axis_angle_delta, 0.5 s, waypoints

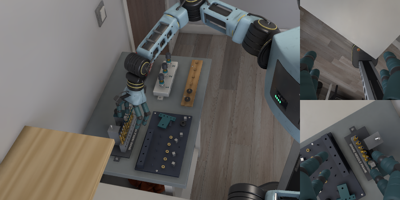R 515 -327 148, 29 15 -94, 44 -90 -1, 75, tips 19 -45 131, 19 46 131, -19 46 131, -19 -45 131. L 442 260 285, 0 0 -100, 0 -100 0, 112, tips 19 66 131, 19 -66 131, -19 -66 131, -19 66 131. Base. Camera 628 460 1072, -16 -66 -73, -93 35 -11

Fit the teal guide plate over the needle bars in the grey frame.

right position: -8.8 -2.2 -4.7; rotation: -0.05 0.50 -0.86 47.9; gripper: 7.5; thumb: 0.0 0.0 0.0; index: 0.0 0.0 0.0; middle: 0.0 0.0 0.0; ring: 0.0 0.0 0.0
left position: 0.1 0.0 0.0; rotation: -0.06 -0.96 0.27 0.1
base: 0.0 0.0 0.0
